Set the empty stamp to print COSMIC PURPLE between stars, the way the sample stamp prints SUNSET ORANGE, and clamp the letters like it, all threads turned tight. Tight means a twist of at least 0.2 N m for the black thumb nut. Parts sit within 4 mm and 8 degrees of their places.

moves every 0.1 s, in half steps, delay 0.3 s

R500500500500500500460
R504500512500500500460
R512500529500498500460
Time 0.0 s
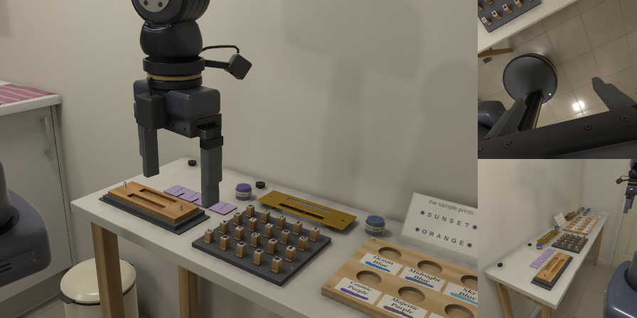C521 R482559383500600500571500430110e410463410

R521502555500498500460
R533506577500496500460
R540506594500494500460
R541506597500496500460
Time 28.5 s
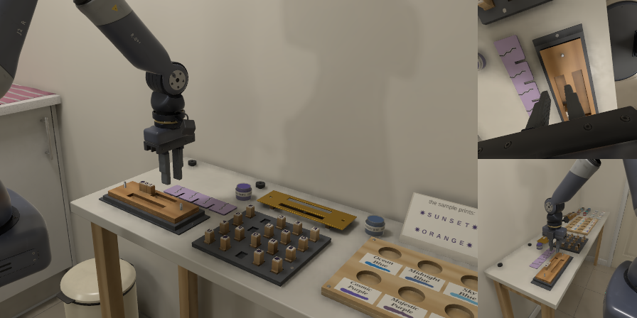C521 R465603488500600500440500420026e425476455

R591500443
R591498443
R589498442
R588500444
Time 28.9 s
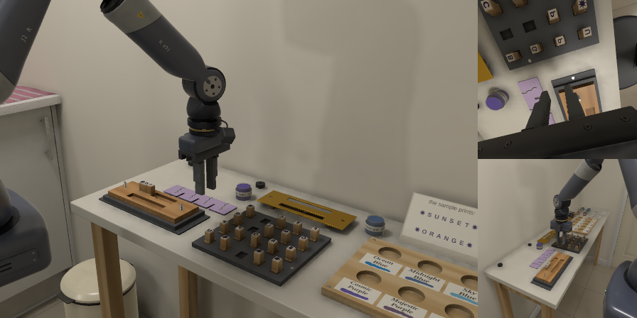C521 R485603476500600500440500420026e435479449

R592500441
R589498442
R582502446
R572508454
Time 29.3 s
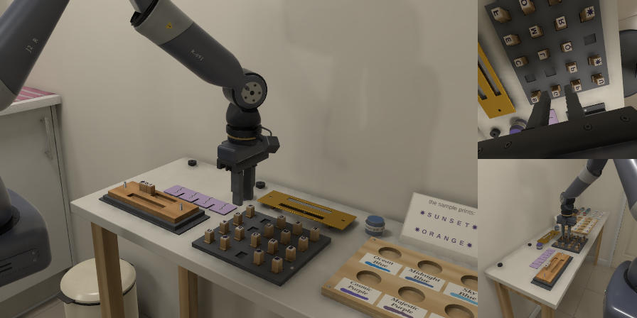C521 R502603465500600500440500420026e446485442

R554522466
R529542481
R511554491
R502550497
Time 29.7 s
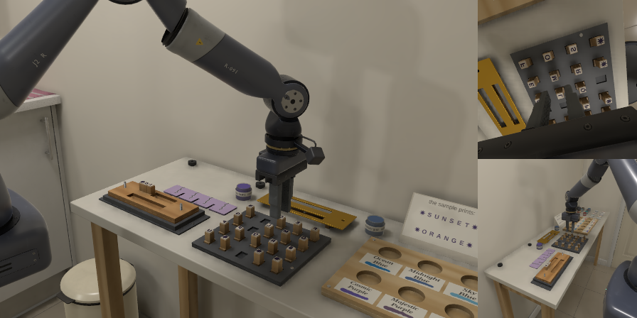C521 R521604453500600500440500420026e455493437

R500530500
R497512501
hold
R498498499
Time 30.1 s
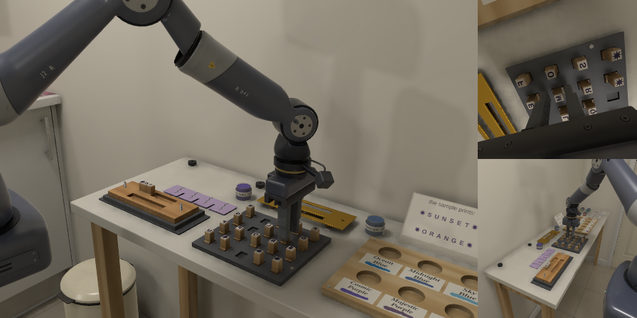C521 R525615451500600500440500420026e461501436

hold
R498498499500500500481
hold
hold
hold
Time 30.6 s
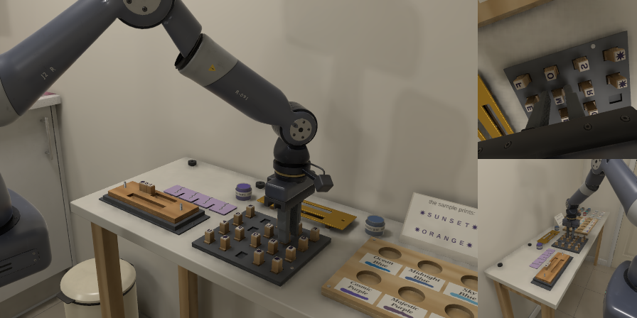C521 R525616451500600500440500420026e462502436

hold
hold
hold
R498496499
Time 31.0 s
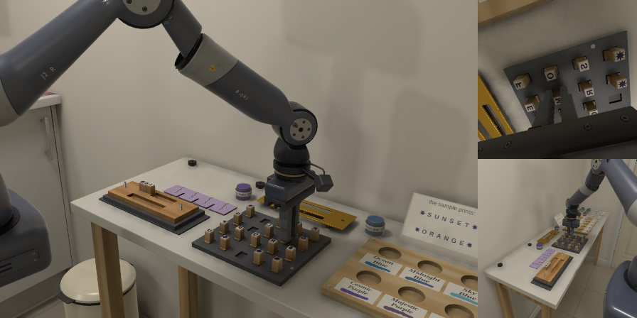C521 R525616451500600500440500420013e462502436

R498482499
R497458501
R482440509
R457434524
R434448540
R416474550
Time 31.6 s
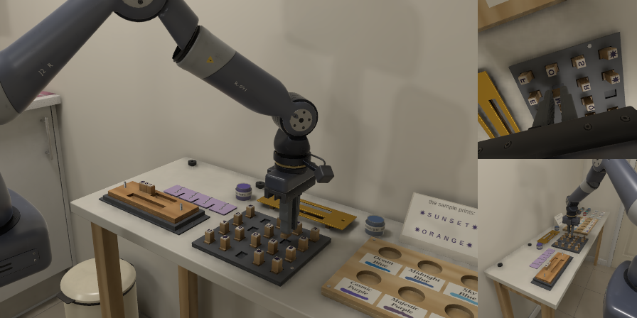C521 R525612451500600500440500420013e460499436

R408494554
R406498555
R408498554
R406500555
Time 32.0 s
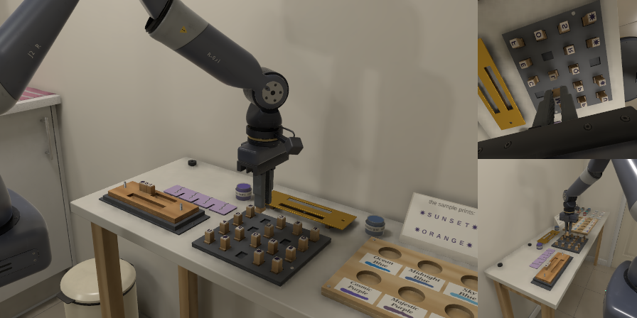C521 R510602460501600500440500420013e450488439

R405500556502500501500
R408498554
R408498554
R407498556
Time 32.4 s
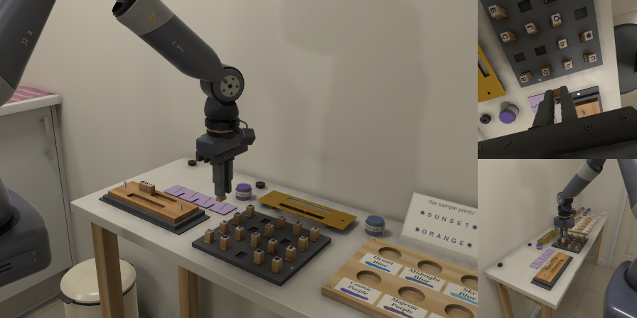C521 R489602472501600499440500420013e439481445

R411500554
R416500550
R424504545
R441514535
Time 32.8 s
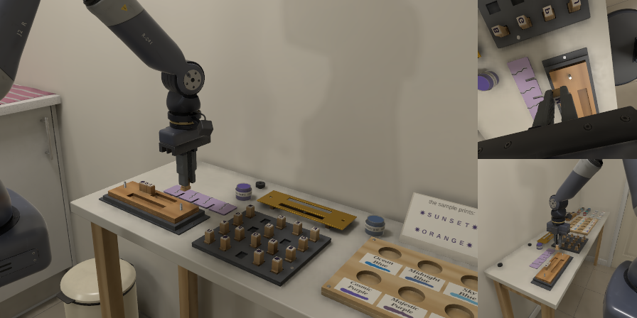C521 R469601485501600500440500420013e429476451

R462526520
R483534508
R494528501
hold
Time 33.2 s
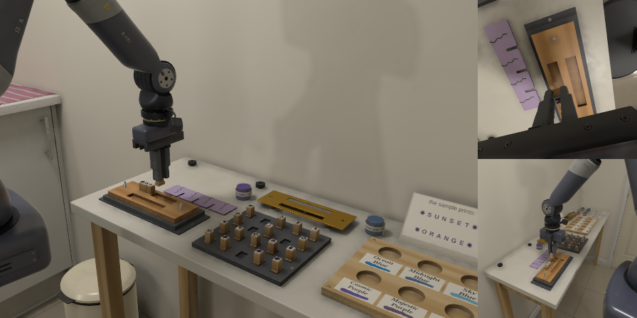C521 R455604493500600500440500420013e422475457

hold
hold
R500502500
R496504502
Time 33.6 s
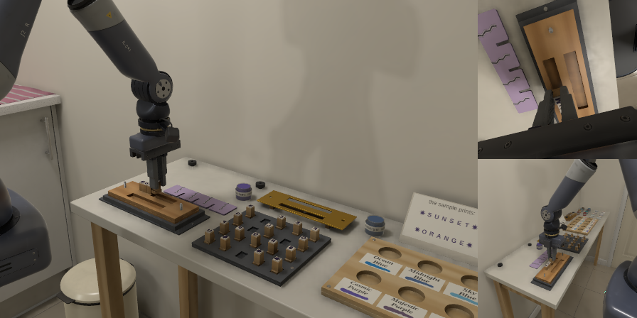C521 R453609494500600500440500420013e423478460

R495506504
R496508502
R497508501
R498508499
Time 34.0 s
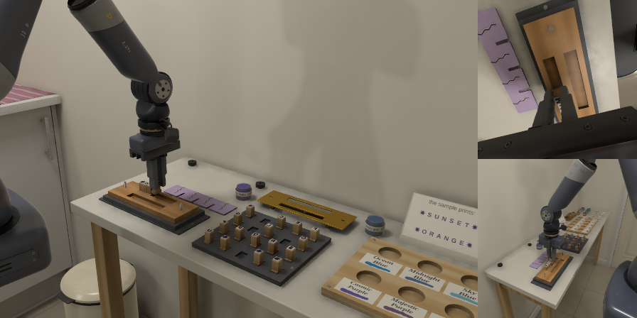C521 R453609495500600500440500420013e423478461

R498510499
R497510501
R497508501
hold
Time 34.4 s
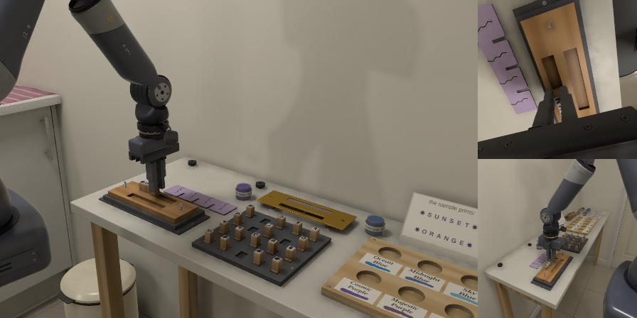C521 R452611495500600500440500420013e424479462

hold
R498500499500500500513
hold
hold
R501498498
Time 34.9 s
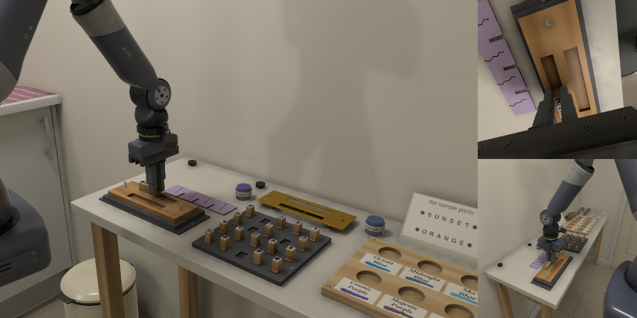C521 R452613495500600500440500420013e425480463

R501496498
R501480498
R503464495
R523456480
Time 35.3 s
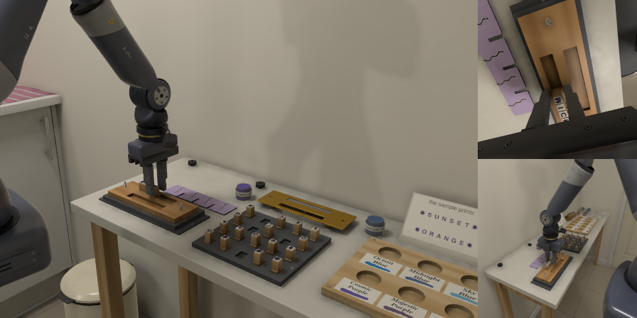C521 R452613495500600500440500420026e424480463

R547458459
R566474445
R576490437
R578498434
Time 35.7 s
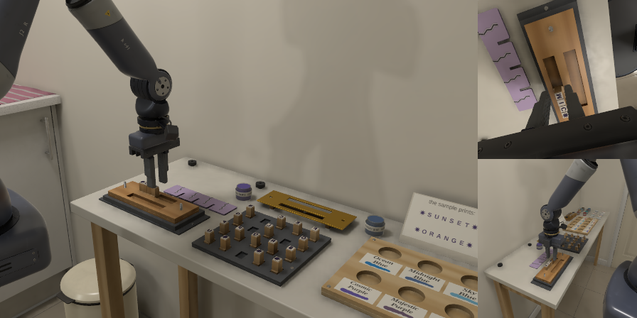C521 R453608495500600500440500420026e423477459

R580500431
R578500434
R579500435
R579498435
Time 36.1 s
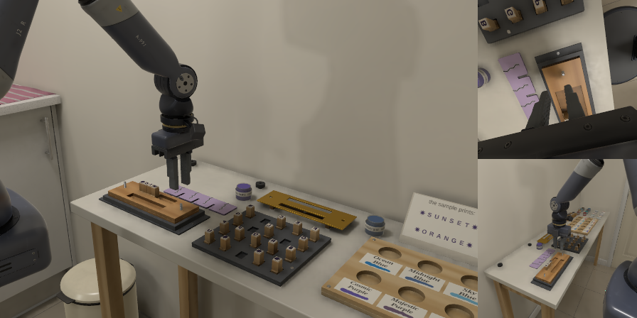C521 R470603481500600500440500420026e429476451

R578498434
R579498432
R578500434
R581500434
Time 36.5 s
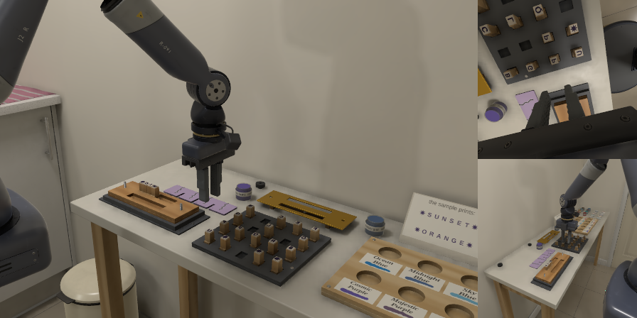C521 R485603469500600500440500420026e438479443

R577500436
R577500436
R576500437
R566506445
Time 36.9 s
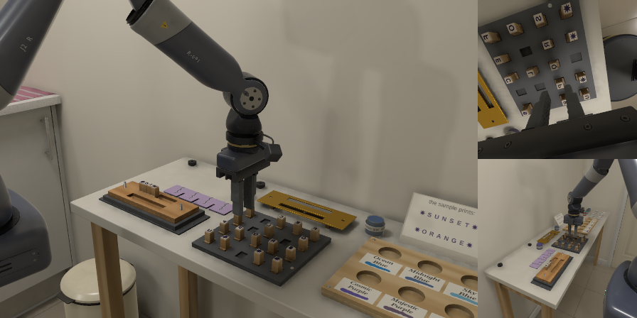C521 R503603454500600500440500420026e447484436

R553516456
R532534473
R516550487
R503548495
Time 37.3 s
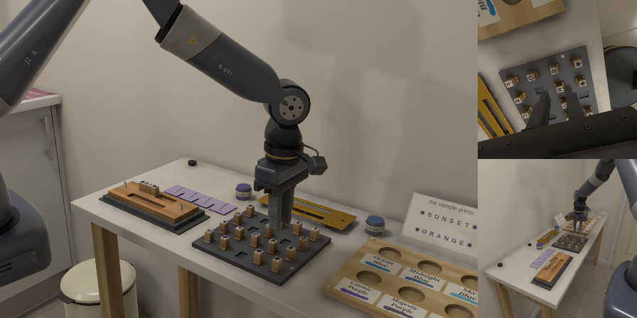C521 R521604439500600500440500420026e456492429

R498538499
R497520501
hold
hold
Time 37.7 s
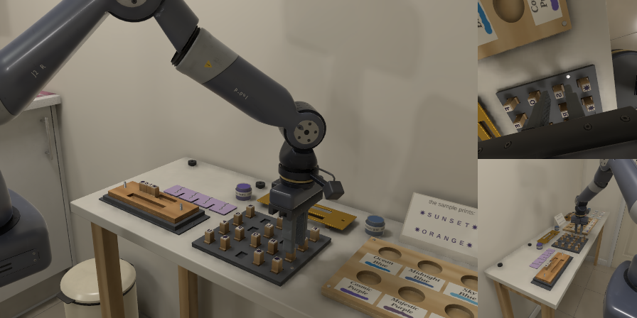C521 R526613436500600500440500420026e461500428

R498498499
hold
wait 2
R497498501
hold
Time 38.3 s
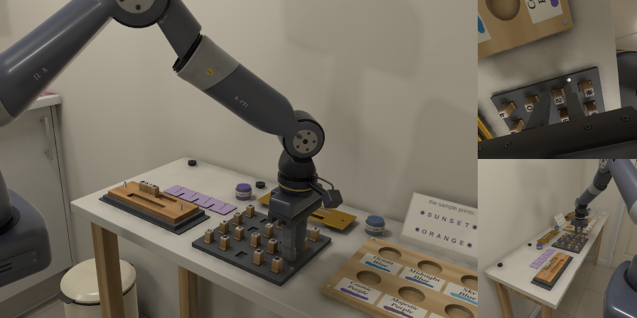C521 R526616436500600500440500420026e462501428

hold
hold
R498498499500500500481
hold
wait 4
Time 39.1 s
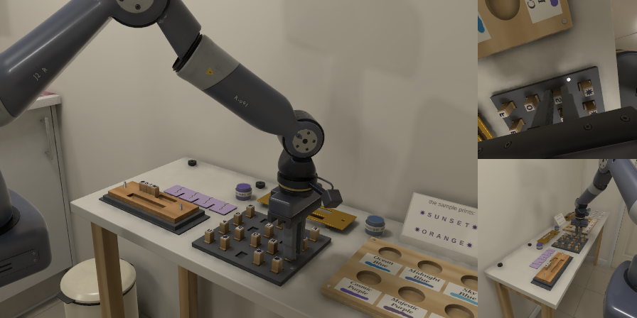C521 R526616436500600500440500420013e462501428

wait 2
R497484501
R497462501
R486442510
R467434524
R447444544
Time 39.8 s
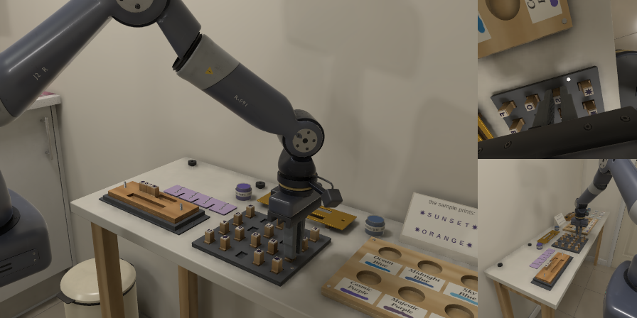C521 R526615436500600500440500420013e462500428

R431472557
R421490565
R418498565
R419500564
